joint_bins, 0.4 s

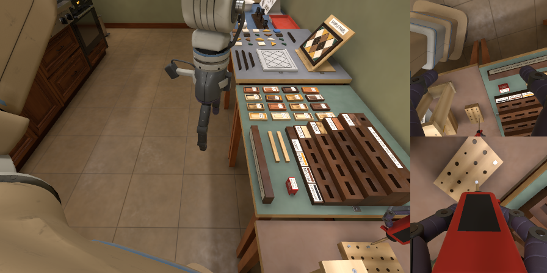R joints 92 22 -128 60 -57 20 62, 487 -316 185, 0 1 -100, 33 94 1, 34, tips 0 -27 145, 0 24 146. L joints 123 25 -102 107 -83 29 7, 361 194 423, 0 -1 -100, 96 28 -1, 100, tips 0 59 146, 0 -58 146. Torso joints 650. Base. Camera 85 40 738, 57 35 -74, 52 -86 0

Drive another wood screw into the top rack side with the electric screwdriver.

122 127 127 122 132 127 126 39 128 128 128 128 128 128 128 128 128 128 128 128 128 202 128 128 128 128 128 128 128 128 128 128
